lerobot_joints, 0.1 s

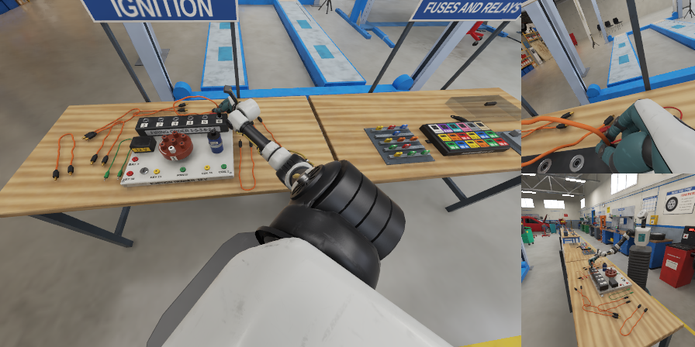R joints 21 34 76 25 -34 75, 627 -494 121, 72 40 -56, 50 -87 1, 0, tips 20 43 123, 18 51 123, 7 45 63, -10 43 56, -22 42 51. Torso joints 351. Base. Head -52 55. Camera 51 -55 640, 32 -45 -83, -79 -61 3
{"j1.pos": 21.4, "j2.pos": 34.5, "j3.pos": 75.8, "j4.pos": 25.0, "j5.pos": -34.1, "j6.pos": 75.5, "grip.pos": 0, "thumb_x.pos": 20.3, "thumb_y.pos": 42.7, "thumb_z.pos": 122.8, "index_x.pos": 17.9, "index_y.pos": 51.3, "index_z.pos": 123.4, "middle_x.pos": 6.6, "middle_y.pos": 45.1, "middle_z.pos": 63.1, "ring_x.pos": -9.9, "ring_y.pos": 43.2, "ring_z.pos": 56.1, "little_x.pos": -21.8, "little_y.pos": 42.0, "little_z.pos": 50.8, "t1.pos": 351.2, "forward.pos": 0.0, "left.pos": 0.0, "turn_left.pos": 0.0, "pan.pos": -52.3, "tilt.pos": 55.1}

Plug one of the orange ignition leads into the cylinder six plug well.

{"j1.pos": 21.2, "j2.pos": 33.7, "j3.pos": 73.2, "j4.pos": 25.2, "j5.pos": -34.2, "j6.pos": 74.4, "grip.pos": 0, "thumb_x.pos": 19.5, "thumb_y.pos": 70.5, "thumb_z.pos": 108.4, "index_x.pos": 22.5, "index_y.pos": 26.1, "index_z.pos": 108.5, "middle_x.pos": 6.6, "middle_y.pos": 45.2, "middle_z.pos": 63.1, "ring_x.pos": -10.1, "ring_y.pos": 42.6, "ring_z.pos": 55.8, "little_x.pos": -21.5, "little_y.pos": 42.0, "little_z.pos": 50.8, "t1.pos": 350.5, "forward.pos": -0.2, "left.pos": 0.1, "turn_left.pos": -0.1, "pan.pos": -52.3, "tilt.pos": 55.1}
